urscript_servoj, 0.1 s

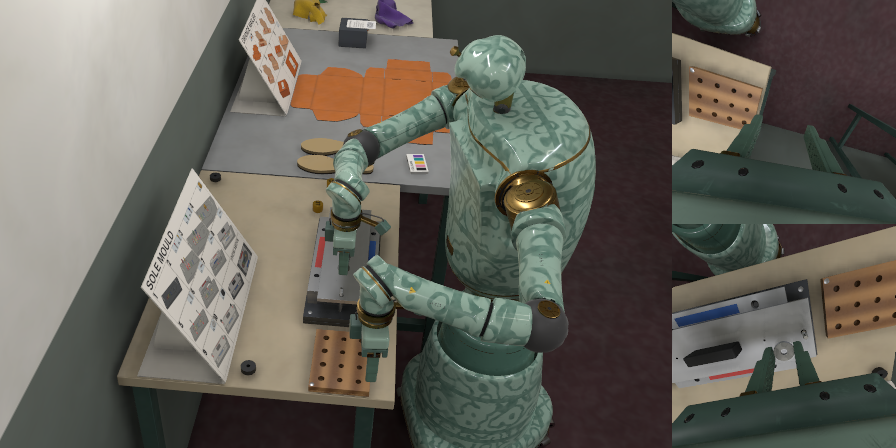R joints 81 -12 -71 75 117 -136 -37, 444 116 138, 0 -1 -100, 21 98 -1, 27. L joints 78 78 -62 105 128 -120 -121, 440 445 172, 1 1 -100, 13 99 1, 59. Torso joints 285. Base. Camera 674 1403 1262, -13 -78 -61, -99 13 4
servoj([1.4218, -0.2010, -1.2414, 1.3022, 2.0396, -2.3656, -0.6536]) # right
rq_move(193) # right
servoj([1.3540, 1.3630, -1.0756, 1.8372, 2.2343, -2.1007, -2.1042]) # left
rq_move(119) # left
set_torso([0.285])
set_base([0.000, 0.000, 0.0000])

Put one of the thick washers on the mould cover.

servoj([1.3998, -0.3030, -1.2063, 1.1482, 1.9206, -2.3219, -0.7539]) # right
rq_move(255) # right
servoj([1.3528, 1.3623, -1.0757, 1.8365, 2.2332, -2.0985, -2.1053]) # left
